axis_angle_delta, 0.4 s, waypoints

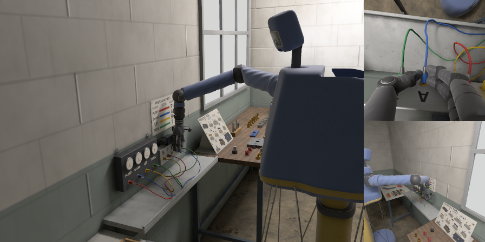R 813 -413 142, 3 0 -100, -4 100 0, 7, tips 0 -15 175, 15 13 178, -15 15 177. Base. Camera -99 1441 841, 42 -88 -24, -91 -42 -4

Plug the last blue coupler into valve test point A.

position: 1.2 0.0 0.1; rotation: -0.12 -0.97 -0.23 0.2; gripper: 0.0; thumb: 0.0 3.2 -1.8; index: 0.0 -2.5 -1.2; middle: 0.0 -2.5 -1.2
base: 0.0 0.0 0.0
